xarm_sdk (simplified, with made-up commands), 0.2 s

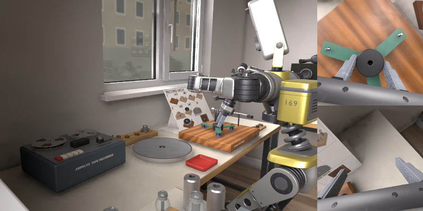R 549 -404 951, 54 -14 -83, -24 -97 0, 110. L 364 -56 815, 27 27 -93, 70 -71 0, 59. Base. Camera -435 1052 1172, 76 -62 -19, -63 -77 1
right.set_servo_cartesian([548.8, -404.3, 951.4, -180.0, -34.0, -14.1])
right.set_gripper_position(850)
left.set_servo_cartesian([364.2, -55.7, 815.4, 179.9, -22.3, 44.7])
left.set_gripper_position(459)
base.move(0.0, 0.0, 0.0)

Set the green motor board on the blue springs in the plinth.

right.set_servo_cartesian([548.6, -404.3, 951.5, -180.0, -34.0, -14.1])
left.set_servo_cartesian([364.1, -55.7, 815.4, 179.8, -22.3, 44.7])
left.set_gripper_position(621)
base.move(-0.2, 0.0, 0.0)
